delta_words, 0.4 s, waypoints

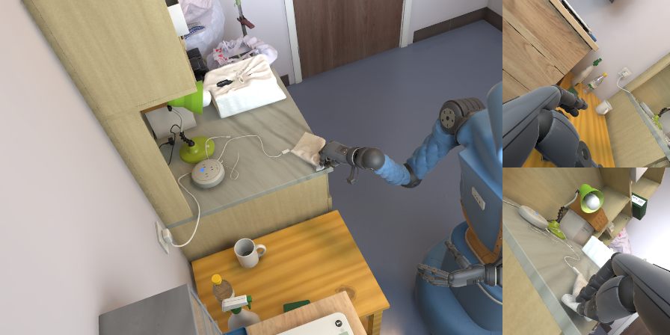R 53 1129 982, -34 88 32, -65 -47 60, 0, tips 15 41 124, 24 52 125, 6 52 125, -13 48 121. L 343 1209 620, -57 13 81, 80 -12 58, 96, tips 17 13 122, 29 -106 124, 6 -107 125, -18 -107 121. Camera 1914, -14 74 66, 98 19 0

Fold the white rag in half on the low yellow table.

R right 4 up 3 near 20 ccw 1t504524490i499484494m500494496r500500500 L right 0
